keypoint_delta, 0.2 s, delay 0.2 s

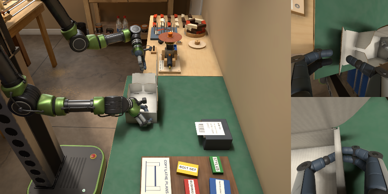R 2 794 787, 69 73 -1, -5 3 -100, 5, tips 0 -10 128, 12 12 130, -12 13 131. L -35 741 1147, 22 86 -46, -5 -46 -89, 29, tips 0 23 129, 12 -23 131, -12 -23 131. Base. Camera 813, -2 64 77, 100 3 0

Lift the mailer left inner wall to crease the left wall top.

R496511500507493498508493508t500505496i500494497m500493496 L499520485500503507500496493t500497499i500503499m500503499 B500500500
